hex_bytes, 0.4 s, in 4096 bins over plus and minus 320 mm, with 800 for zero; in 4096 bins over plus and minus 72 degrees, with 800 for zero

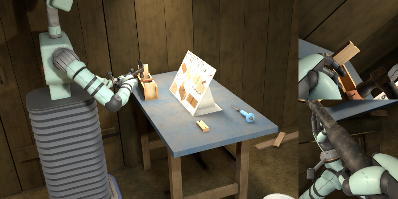R -283 789 2009, -73 -21 65, 13 89 43, 0, tips 33 56 80, 18 29 63, -2 29 60. L -181 846 2190, 98 -9 -20, -21 -12 -97, 34, tips 13 -7 92, 13 -71 93, 5 -36 62. Base. Camera 973, -3 42 91, 100 8 0

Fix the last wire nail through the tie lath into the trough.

A0244B8EC8F47B84DEFFF8008008008008008008008008008018017FE800800800945800800800800800800800800800800800800
